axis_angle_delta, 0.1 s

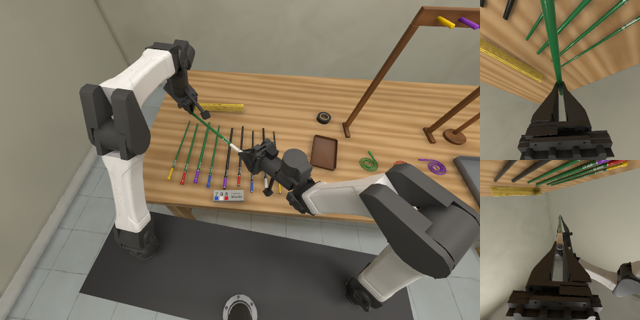R 374 70 958, 57 82 -6, -80 56 21, 14. L 529 297 960, 30 25 -92, -82 56 -11, 8. Camera 22 13 1492, 52 10 -85, 18 -98 0

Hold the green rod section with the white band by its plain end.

right position: 0.0 0.0 -0.2; rotation: -0.71 0.70 0.05 0.5; gripper: 3.6
left position: 0.2 0.3 0.0; rotation: 0.73 -0.53 0.43 0.8; gripper: 0.0
